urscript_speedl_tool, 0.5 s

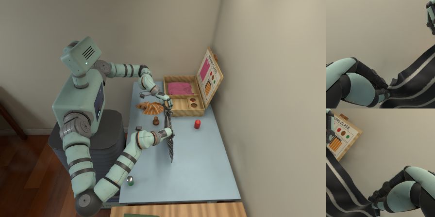R 45 756 580, 29 87 39, 85 -42 31, 0, tips 11 37 105, 20 38 104, 2 39 106. L 42 756 766, 29 88 -38, -86 41 30, 0, tips 13 -38 103, 17 -47 105, 4 -40 104. Base. Camera 1042, 1 70 72, 100 -2 0

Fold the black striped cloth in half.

speedl(in_tool([0.007, -0.031, -0.006, 0.00, 0.00, 0.00]), a=5) # right
rq_move(255) # right
set_thumb([0.000, 0.000, 0.000]) # right
set_index([0.000, 0.000, 0.000]) # right
set_middle([0.000, 0.000, 0.000]) # right
speedl(in_tool([0.000, 0.033, 0.003, 0.00, 0.00, 0.00]), a=5) # left
rq_move(255) # left
set_thumb([0.000, 0.000, 0.000]) # left
set_index([0.000, 0.000, 0.000]) # left
set_middle([0.000, 0.000, 0.000]) # left
set_base([0.000, 0.000, 0.000])
